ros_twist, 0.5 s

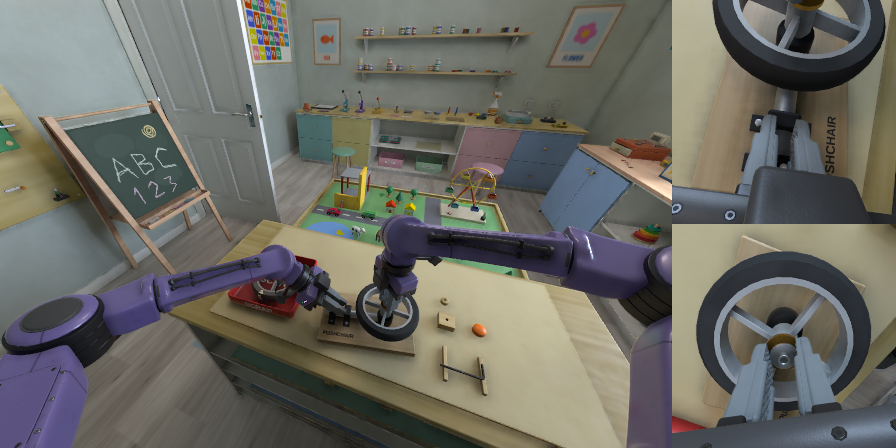R 459 -152 119, 0 0 -100, -94 -33 0, 22. L 483 -34 67, -15 -71 -68, -98 21 0, 15. Base. Camera 135 -4 602, 80 -4 -60, -5 -100 0

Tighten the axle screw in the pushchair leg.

right_twist: {linear: {x: 0.000, y: 0.000, z: 0.000}, angular: {x: -0.01, y: 0.01, z: -1.99}}
right_gripper: {position: 0.000}
left_twist: {linear: {x: 0.000, y: 0.000, z: 0.000}, angular: {x: 0.00, y: 0.00, z: 0.00}}
left_gripper: {position: 0.014}
cmd_vel: {linear: {x: 0.000, y: 0.000}, angular: {z: 0.000}}
